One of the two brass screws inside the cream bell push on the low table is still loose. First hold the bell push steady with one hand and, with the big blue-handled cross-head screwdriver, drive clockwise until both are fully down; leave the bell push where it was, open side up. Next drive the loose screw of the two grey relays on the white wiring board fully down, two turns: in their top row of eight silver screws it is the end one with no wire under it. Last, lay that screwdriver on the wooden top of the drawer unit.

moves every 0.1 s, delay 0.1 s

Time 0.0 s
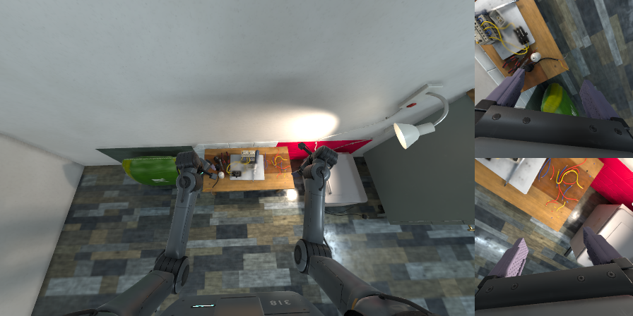C567 R582696318493599513570496571094e562649225 L463690304514599502440510421094e449650215 E498567

hold
B500500495
B500501483
B500501466
B499502451
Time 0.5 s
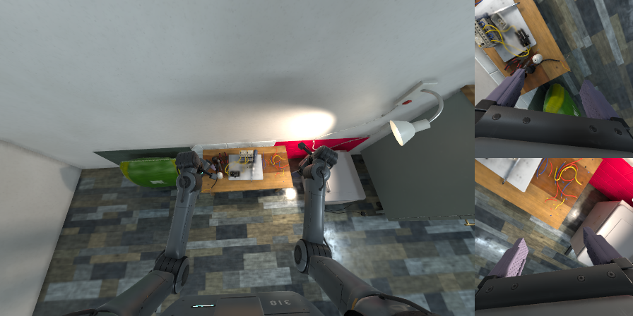C567 R582696318493599513570496571094e562650226 L462690304514599502440510421094e449650214 E498567

B499502440
B499502434
B500502433
B500502437
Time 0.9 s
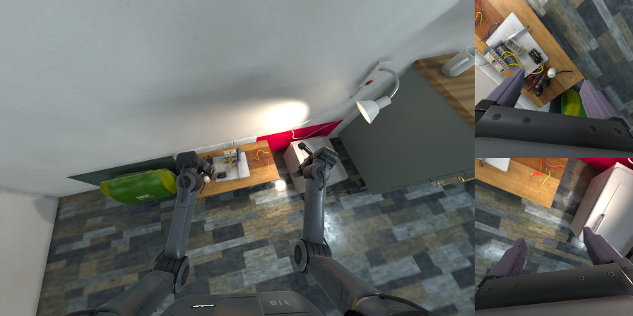C567 R582696318493599513570496571094e561649227 L463690304514599502440509421094e449650213 E498567

B499502445
B499502457
B500501472
B500500489
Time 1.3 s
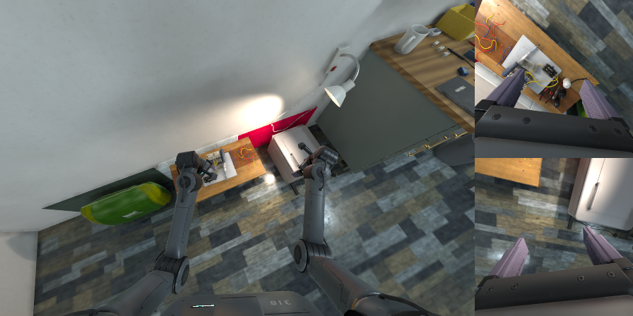C567 R582696318493599513570496571094e561649226 L463690304514599502440509421094e449650214 E498567

hold
hold
hold
hold
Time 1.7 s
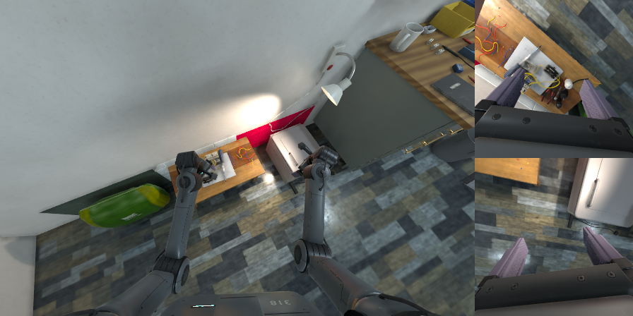C567 R582696318493599513570496571094e562649225 L462690304514599502440510421094e449650215 E498567

hold
hold
hold
R496500500501493499460 L498496506503504502466
R490500501502484498460 L497491514507510505500
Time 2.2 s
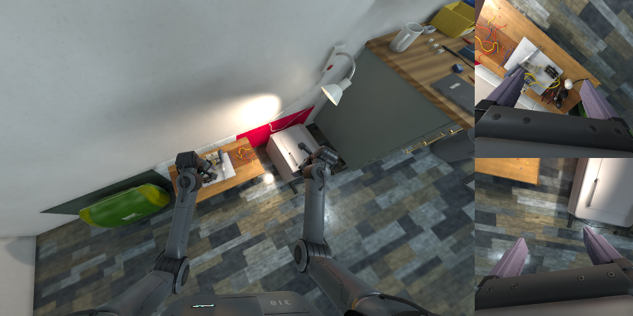C567 R582696318493599513569495572094e561650225 L463690305513599502439510421094e448650215 E498567

R480500502504469495460 L493481530515522510500
R471499503505455493500 L490472543522532516500
R466499503506448492500 L491466548525538520500
R465499503506447492460 L495463547524541522500
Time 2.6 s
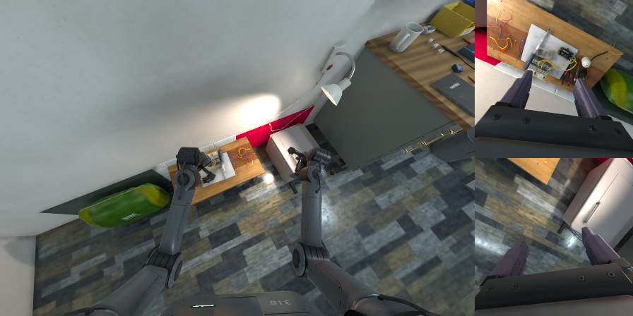C567 R574696319494599515531488594083e560650223 L460682317502598521417513445063e441650219 E498567

R465499503506446491460 L500462542523541524500
R466499503507446490466 L504462537522541526500
R466500503507446490500 L506464531520540529500
R465500503506447490500 L509466525519540531500
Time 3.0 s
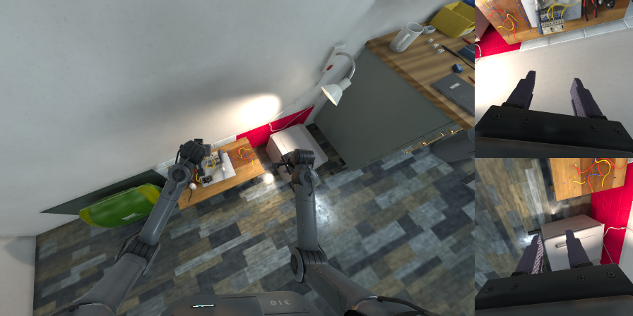C567 R559695320494598520450480584033e558650219 L459666335492583556401486506060e421645229 E498567

R465499503506447489500 L510470519517540532500
R466498504507447488500 L511475514516538533500
R467499503507447487500 L511480508516537534500
R466499503506447487500 L509485502515537535500
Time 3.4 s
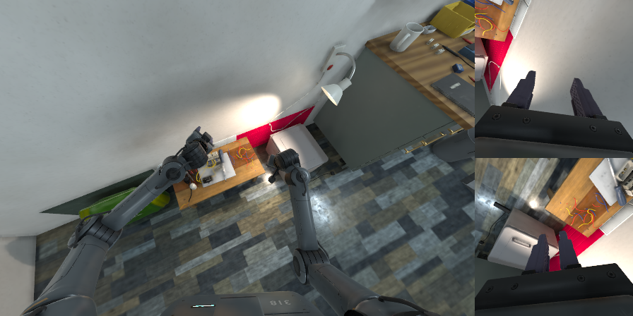C567 R543695321493597524402489518020e561650220 L464652344497561579438437546060e396625244 E498567

R466499503506447486500e514496520 L507491496514536537500
R466499503507447486500e517494525 L505496491514535538500e479466505
R467499503507448485500 L501502486513535538500
R466499503506448484500 L497507480513535539500
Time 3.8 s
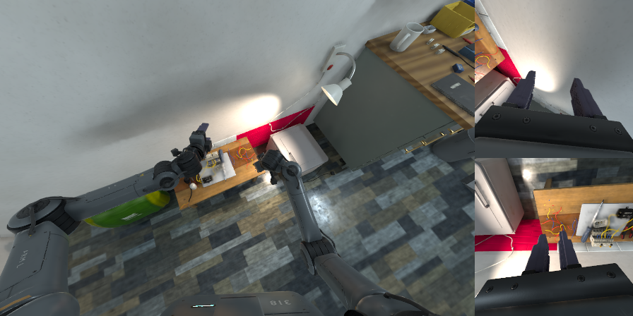C567 R526694323493595529427515434020e570648232 L467648342516544588519411541060e380602250 E498567

R465499503506448484500 L489511475513535539500
R465499503506448484500 L483515471513535539500
R466499503507449483500 L478518465512534538500
R466499503507449482500 L473520460511533536500
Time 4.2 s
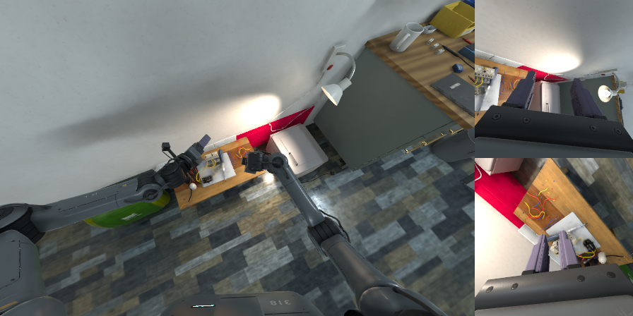C567 R511694324493594533501533406020e575640248 L462653330536543582578437499060e370592241 E498567

R466499502506449482500 L469520457511531532500
R464499502506449481500 L467518456510529528500
R465499502507449480500 L467515455509526524500
R466499503507449480500 L470511457508523520500
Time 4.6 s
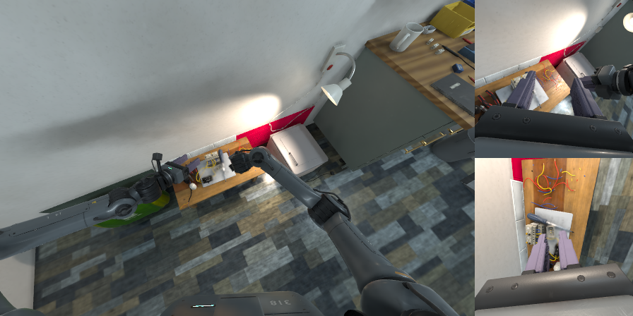C567 R498694325492593537568532434020e572632261 L450661314548551572588477458060e362585229 E498567

R467499503507450480500 L479508469505516513500
R468499503507453481500 L488504482503510507500
R477499502505466486500 L495502493
R487499501502480491500 L499501499500501501500
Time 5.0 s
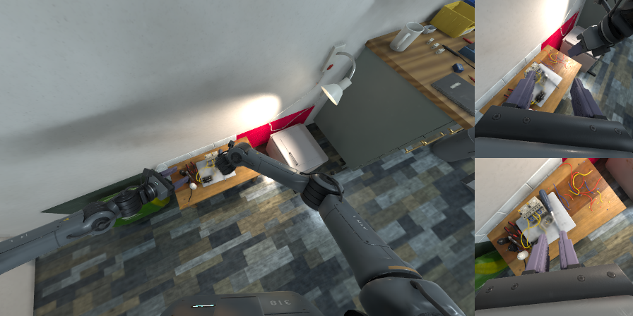C567 R482693326491591541599506509020e561617275 L440664299554556563576500435060e358579215 E498567

R495500500501491496500
hold
hold
hold
